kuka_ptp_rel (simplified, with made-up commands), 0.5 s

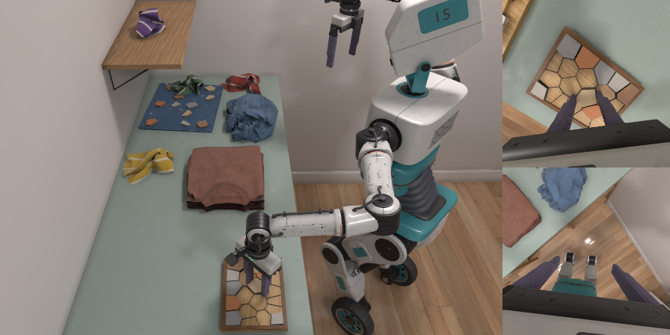R joints 153 8 -117 73 -27 100 -125, 371 -30 374, 0 0 -100, 0 -100 0, 128. L joints 79 130 -90 87 97 -82 47, 71 710 29, 0 0 -100, 100 2 0, 50. Torso joints 267. Base. Camera -370 1174 1060, 53 -52 -67, -70 -71 0

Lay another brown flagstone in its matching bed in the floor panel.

L: PTP_REL {A1 -3.92, A2 3.58, A3 11.89, A4 8.33, A5 2.80, A6 -7.98, A7 1.38}
L: GRIP(72.0)
